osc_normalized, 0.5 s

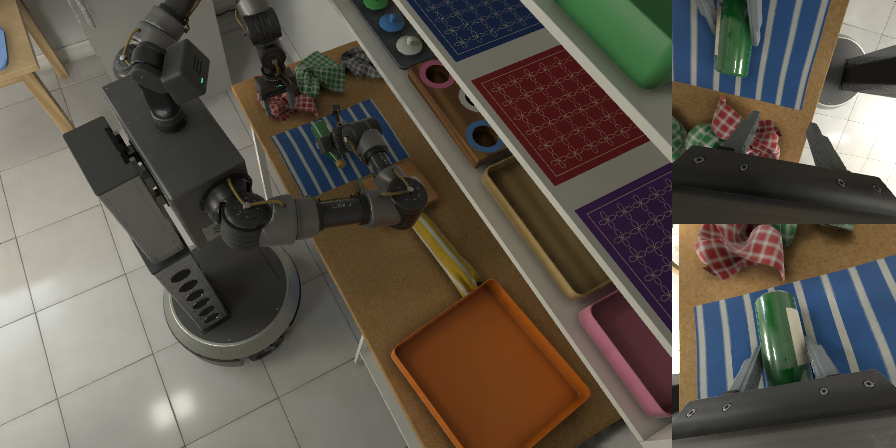R 474 1 870, 9 57 -82, 99 -15 0, 55. L 386 131 959, -2 -14 -99, -99 14 0, 66. Base. Camera -63 -752 2175, 27 35 -90, 82 -57 2

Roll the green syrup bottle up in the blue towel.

[-0.001, 0.000, -0.007, 0.000, 0.000, 0.000, -0.27, 0.000, 0.000, 0.000, 0.000, 0.000, 0.000, -0.20, 0.000, 0.000, 0.000]
